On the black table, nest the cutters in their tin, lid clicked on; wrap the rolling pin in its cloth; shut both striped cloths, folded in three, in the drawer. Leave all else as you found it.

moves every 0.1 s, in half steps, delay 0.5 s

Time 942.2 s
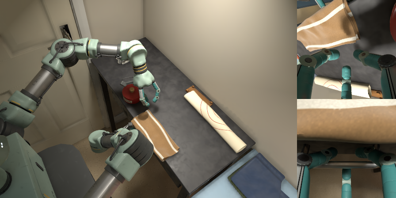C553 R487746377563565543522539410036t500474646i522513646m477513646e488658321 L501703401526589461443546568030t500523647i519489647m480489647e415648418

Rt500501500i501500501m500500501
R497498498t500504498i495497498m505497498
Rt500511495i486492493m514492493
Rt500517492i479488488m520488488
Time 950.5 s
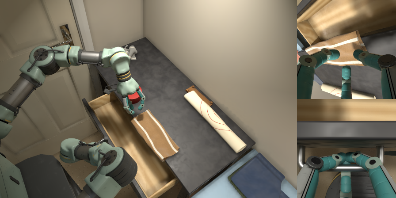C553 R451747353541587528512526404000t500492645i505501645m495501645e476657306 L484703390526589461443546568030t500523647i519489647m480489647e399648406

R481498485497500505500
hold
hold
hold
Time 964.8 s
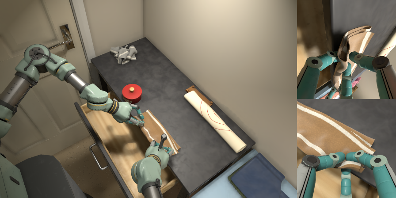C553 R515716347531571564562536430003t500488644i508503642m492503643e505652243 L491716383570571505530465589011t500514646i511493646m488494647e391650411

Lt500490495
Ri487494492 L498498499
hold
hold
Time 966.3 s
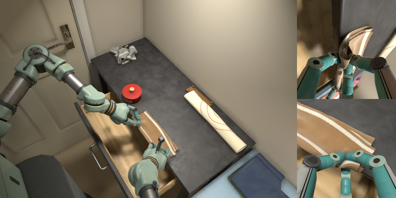C553 R513717344531571564562536430003t500489644i508502643m492503644e505651241 L488717381570571505530465589001t500508644i509494645m493499644e389650412

R463498473 L463498473
R464498471 L463498473e494496501
R464500471 L464500471
R468504472 L467504474
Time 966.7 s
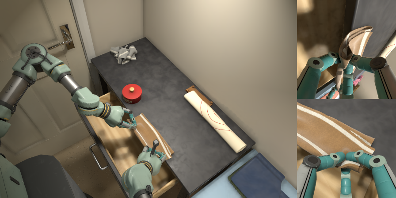C553 R508717341531571564562536430003t500489644i508502643m492503644e505651239 L483716378570571505530465589001t500508644i509494645m493499644e387650412

R471510471 L471510471
R477518473 L477518473
R483522475 L484522473
R493526478 L493524478
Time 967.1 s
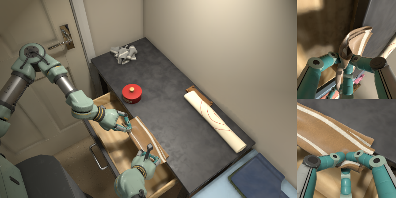C553 R502717337531571564562536430003t500489644i508502643m492503644e505651236 L477716373570571505530465589001t500508644i509494645m493499644e385650413

R502528482 L502528482
R514528490 L511528491
R522528495 L521526497e526520493
R529522503 L527524503e523516494
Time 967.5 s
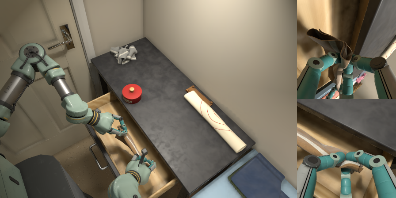C553 R498718333531571564562536431003t500489644i508502643m492503644e505652234 L472718369570571505530465589001t500508644i509494645m493499644e385651413

R532520507 L532518507e525512490
R534512510 L534514510
R534508513e501502506 L536508514
R536504514e501502510 L535504516
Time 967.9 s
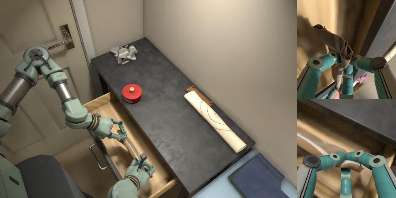C553 R497723330531571564562536430003t500489644i508502643m492503644e505656232 L472722366570571505530465589001t500508644i509494645m493499644e389654413

R533502515e501498510 L533502515
R527500513 L526500512
R519500508 L519500508
R511498505 L511498505
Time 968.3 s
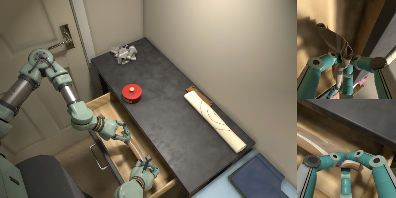C553 R502726331530571564562536430003t500489644i508502643m492503644e506659232 L477726367570571505530465589001t500508644i509494645m493499644e392656412

hold
hold
hold
hold
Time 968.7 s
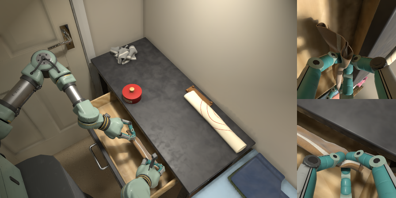C553 R507727333530571564562536430003t500489644i508502643m492503644e506658233 L482727369570571505530465589001t500508644i509494645m493499644e394657411

hold
R500498500 L500500500
R503500502 L502502501
R507506504 L505506503
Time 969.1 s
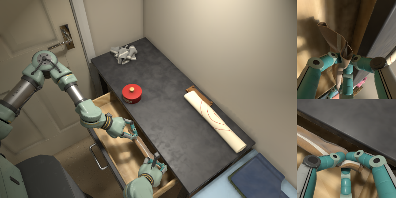C553 R509727334531571564562536430003t500489644i508502643m492503644e506658233 L484727370570571505530465589001t500508644i509494645m493499644e395657411

R508510506 L507510507
R507518504 L507516507
R502522504 L504520505
R499526502499500502500 L500524500501502503500
R497524498496498502500 L495524497501502506500e513510494
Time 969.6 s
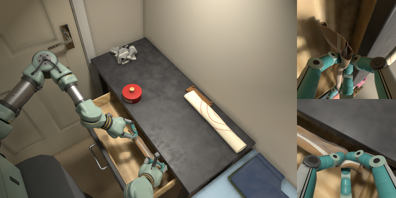C553 R510727334531571564562536430003t500489644i508502643m492503644e506658233 L484727370570571505530465589001t500508644i509494645m493499644e395658411

R490522493491496503500 L490524493501504510500e514498493
R485518490485492504500 L485520490502506516500
R480514487482490505500 L482514488502510518500
R477512485478488507500 L477512485502510523500
